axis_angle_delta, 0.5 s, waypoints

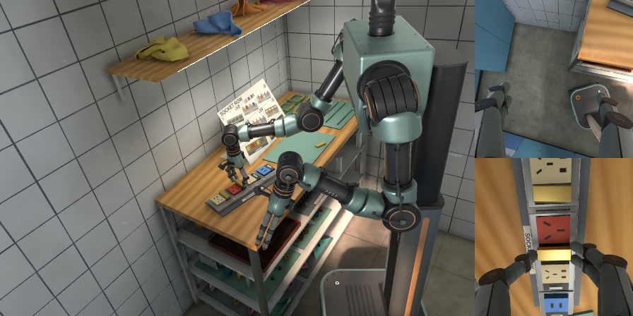R 557 -177 66, 0 0 -100, 73 -69 0, 49, tips 0 -34 145, 12 33 146, -12 33 146. L 385 249 216, 29 0 -96, -35 -93 -11, 126, tips 0 75 145, 12 -74 147, -12 -74 147. Base. Camera 280 1014 1011, 18 -81 -56, -98 -12 -15

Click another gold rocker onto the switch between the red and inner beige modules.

right position: 0.0 0.0 -1.0; rotation: 0.05 -0.12 -0.99 0.5; gripper: 4.9; thumb: 0.0 -0.1 0.0; index: 0.0 0.1 0.0; middle: 0.0 0.1 0.0
left position: 0.0 0.0 0.0
base: 0.0 0.1 0.0
